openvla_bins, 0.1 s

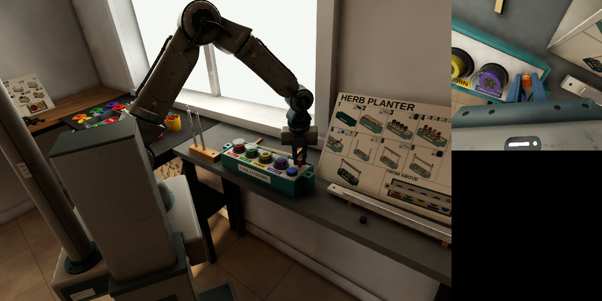R 250 34 941, 15 85 50, 96 1 -29, 17. Base. Camera 624, -14 -86 -50

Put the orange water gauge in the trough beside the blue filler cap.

128 130 129 128 128 128 21 128 128 128
